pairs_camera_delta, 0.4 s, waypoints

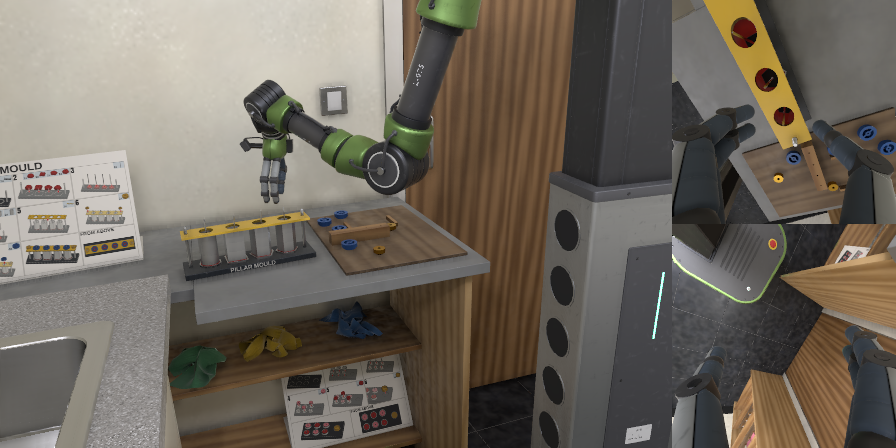R 586 54 1192, -15 83 54, -75 -45 48, 126, tips 0 -75 146, 12 74 147, -12 74 147. L -147 -77 1320, -2 95 31, 18 -30 94, 63, tips 0 41 145, 12 -40 146, -12 -39 147. Base. Camera 1384, -6 -94 -33

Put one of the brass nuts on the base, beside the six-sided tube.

R: position x=+0 y=+0 z=+0 thumb thumb_x=+0 thumb_y=+0 thumb_z=+0 index index_x=+0 index_y=+0 index_z=+0 middle middle_x=+0 middle_y=+0 middle_z=+0 | L: position x=+56 y=-11 z=+21 rotation rx=+0.3 ry=+20.8 rz=+5.2 grip=-18 thumb thumb_x=+0 thumb_y=-10 thumb_z=+0 index index_x=+0 index_y=+9 index_z=+0 middle middle_x=+0 middle_y=+9 middle_z=+0 | base forward=+0 left=+0 turn_left=+0.0
